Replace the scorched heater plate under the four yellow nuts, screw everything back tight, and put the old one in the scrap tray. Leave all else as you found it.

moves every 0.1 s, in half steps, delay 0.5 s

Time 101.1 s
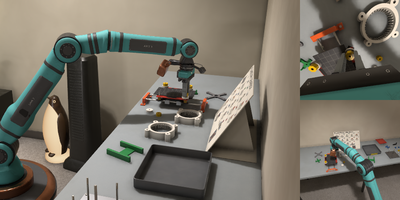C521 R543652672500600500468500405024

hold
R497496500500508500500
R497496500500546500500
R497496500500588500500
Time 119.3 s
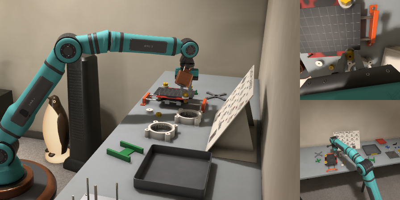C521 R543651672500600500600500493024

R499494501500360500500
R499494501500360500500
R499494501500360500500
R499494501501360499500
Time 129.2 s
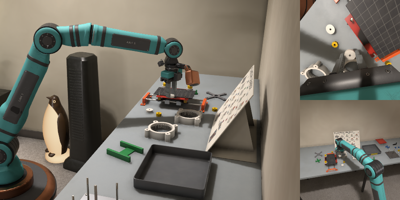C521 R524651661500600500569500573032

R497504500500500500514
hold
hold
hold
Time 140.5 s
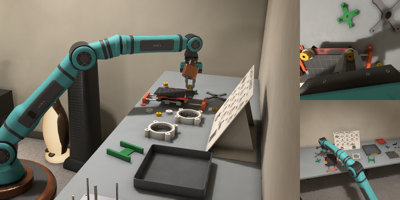C521 R552652704500600500600500506024

R500496500500360500500
R500496500500358500500
R499496501500358500500
R500496503501358499500
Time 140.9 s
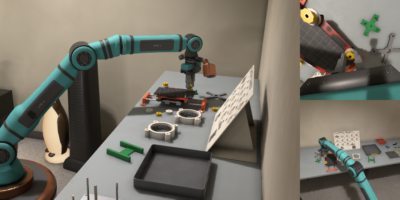C521 R552652704500600500563500578024

R500496503501360499500
R500496503501360499500
R500496503501360499500
R500496503501360499500
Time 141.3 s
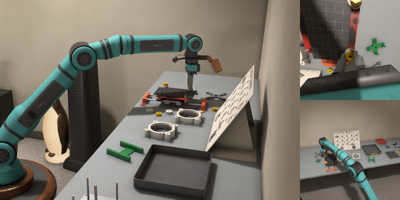C521 R552652703500600500485500599024

R500496503500360500500
R500496503500360500500
R497496503500358500500
R497496503500358500500
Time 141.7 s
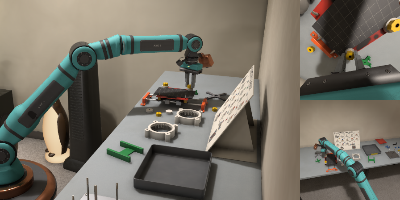C521 R552652703500600500417500556024

R497496503500358500500
R497496503500360500500
R497496503500366500500
R497496503500396500500
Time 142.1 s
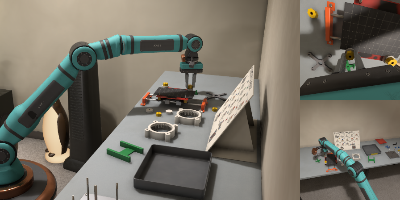C521 R552652703500600500403500476024

R497496503500430500500
R497496503500466500500
R496496502500486500510
hold
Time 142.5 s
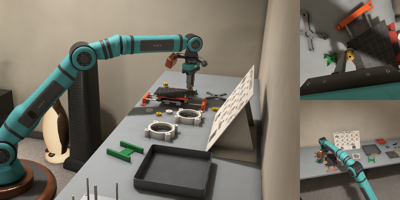C521 R552652703500600500452500412024

R497496500500508500500
R499498499500546500500
R499498499500588500500
R499498499500622500500
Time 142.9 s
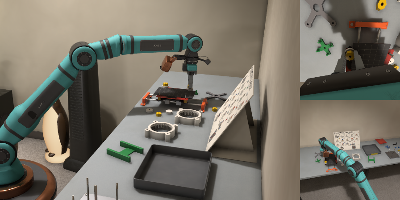C521 R552652703500600500501500400024

R499496499500634500500
R499496499500636500500
R499496499501636499500
R499498499501636499500
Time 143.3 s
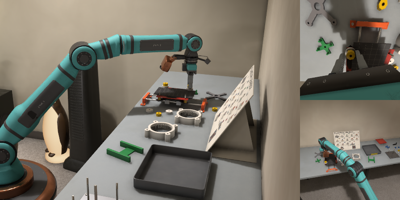C521 R552651704500600500496500400034

R499498499501636499500
R499498499501636499500
R497498500501636499500
R497496500501636499500
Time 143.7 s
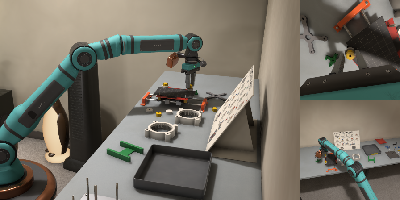C521 R552651704500600499430499429034

R497496500500636500500
R499496499500636500500
R499498499500636500500
R499496499500636500500
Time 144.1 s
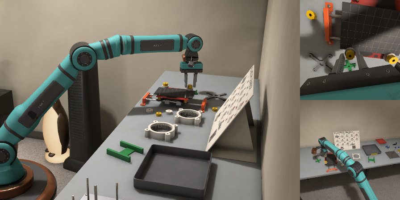C521 R552652704500600500400500501034

R497496500499636499500
R497496500499636499500
R497498500499636499500
R499498499500636500500
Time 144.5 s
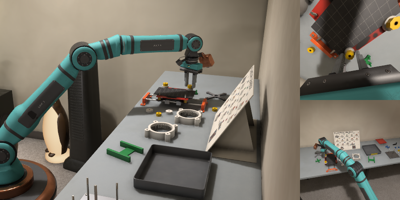C521 R552652704500600500432500573034

R499498499500636500500
R499498499500636500500
R497496500500636500500
R497496500500636500500
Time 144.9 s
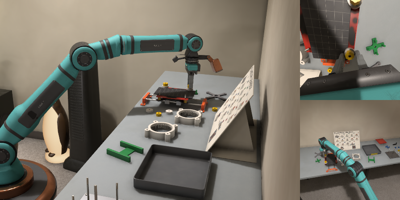C521 R552651704500600500506500600034

R497496500500636500500
R499498499499636501500
R499498499500636500500
R500498500500636500500
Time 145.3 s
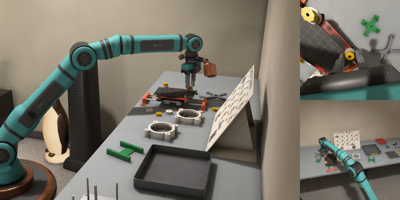C521 R552652704500600500576500565034

R499496499500604500500
R497496500501560501486
R499498499501522501500
hold
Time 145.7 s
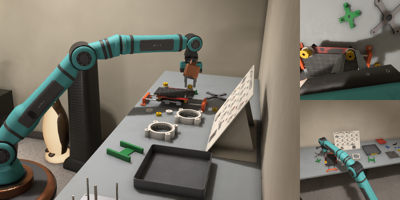C521 R552651704500600500600500490034

hold
R497498500500498500494
hold
hold
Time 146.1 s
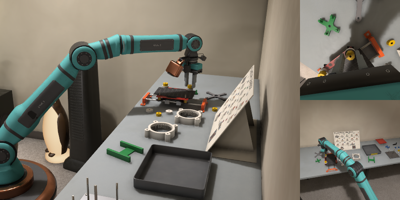C521 R552651704500600500573500432025

R497498500500454500500
R497498500500410500500
R497498500500372500500
R497498500500364500500
R497498500500362500500
R499498499500362500500
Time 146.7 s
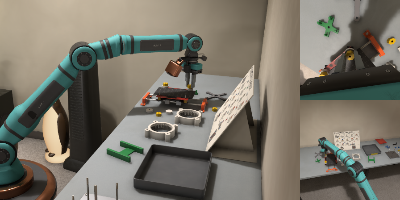C521 R552651704500600500572500431024

R499498499500362500500
R499498499500362500500
R500498500499362499500
R500498500499360499500
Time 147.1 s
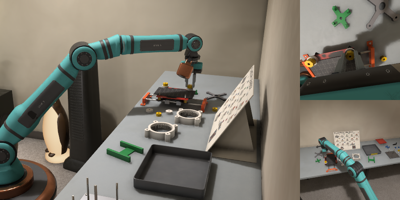C521 R552651704500600500599500484024

R500498500499360499500
R500498500500362500500
R500498500501362499500
R501498501501362499500
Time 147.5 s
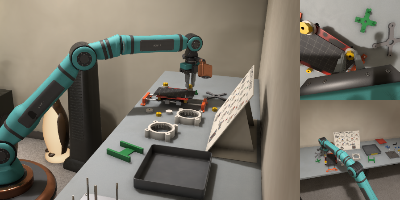C521 R552651704500600500579500561024

R501498501501362499500
R500498503501362499500
R500498503501362499500
R500498503503360500500
